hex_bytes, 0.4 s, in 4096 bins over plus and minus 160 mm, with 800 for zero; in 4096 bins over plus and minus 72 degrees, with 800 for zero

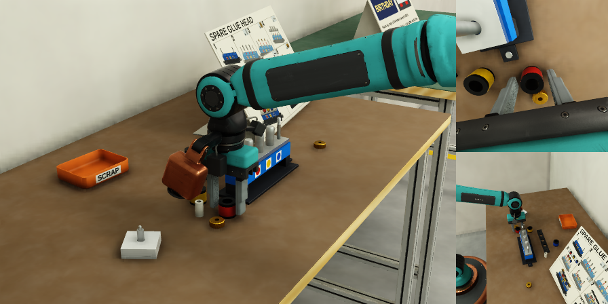R -7 550 1055, 0 100 0, 85 0 -53, 48. Camera 573, 0 39 92, 100 1 0

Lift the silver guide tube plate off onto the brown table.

8128016D1800800800904
